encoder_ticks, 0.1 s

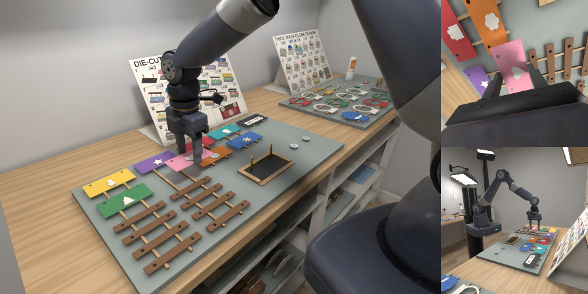R joints -32 48 76 0 56 101, 498 271 83, 0 0 -100, -94 -35 -1, 57. Torso joints 499. Base. Camera -64 402 428, 81 -31 -50, -37 -93 -2
1687,2594,2913,2049,2681,3196,57,499,0,0,2048

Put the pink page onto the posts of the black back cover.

1734,2535,2998,2048,2657,3149,53,499,0,0,2048
